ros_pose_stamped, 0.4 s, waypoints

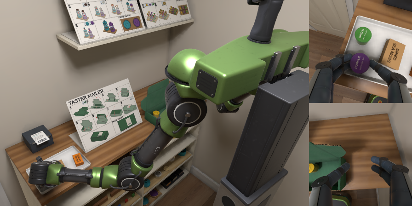R 692 -380 1013, 57 10 -82, 18 -98 0, 49, tips 0 -34 146, 12 33 147, -12 33 146. L 495 614 900, 46 18 -87, 36 -93 0, 37, tips 0 27 145, 12 -27 147, -12 -27 146. Base. Camera -342 670 1845, 65 -51 -56, -58 -81 6
right_pose: {position: {x: 0.6922, y: -0.3801, z: 1.0134}, orientation: {x: -0.950, y: -0.084, z: -0.300, w: 0.025}}
right_gripper: {position: 0.0495}
right_thumb: {thumb_x: 0.0000, thumb_y: -0.0338, thumb_z: 0.1456}
right_index: {index_x: 0.0115, index_y: 0.0328, index_z: 0.1469}
right_middle: {middle_x: -0.0115, middle_y: 0.0329, middle_z: 0.1464}
left_pose: {position: {x: 0.4950, y: 0.6141, z: 0.9002}, orientation: {x: -0.950, y: -0.178, z: -0.252, w: 0.046}}
left_gripper: {position: 0.0369}
left_thumb: {thumb_x: 0.0000, thumb_y: 0.0273, thumb_z: 0.1446}
left_index: {index_x: 0.0115, index_y: -0.0269, index_z: 0.1466}
left_middle: {middle_x: -0.0115, middle_y: -0.0266, middle_z: 0.1465}
base: {forward: 0.0000, left: 0.0000, turn_left: 0.000}

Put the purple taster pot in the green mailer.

right_pose: {position: {x: 0.6920, y: -0.3803, z: 1.0135}, orientation: {x: -0.950, y: -0.084, z: -0.300, w: 0.025}}
right_gripper: {position: 0.0499}
right_index: {index_x: 0.0115, index_y: 0.0331, index_z: 0.1469}
right_middle: {middle_x: -0.0115, middle_y: 0.0326, middle_z: 0.1464}
left_pose: {position: {x: 0.4950, y: 0.6139, z: 0.9423}, orientation: {x: -0.950, y: -0.177, z: -0.252, w: 0.045}}
left_gripper: {position: 0.0219}
left_thumb: {thumb_x: 0.0000, thumb_y: 0.0132, thumb_z: 0.1403}
left_index: {index_x: 0.0115, index_y: -0.0150, index_z: 0.1437}
left_middle: {middle_x: -0.0115, middle_y: -0.0136, middle_z: 0.1435}
base: {forward: -0.0001, left: 0.0001, turn_left: 0.000}
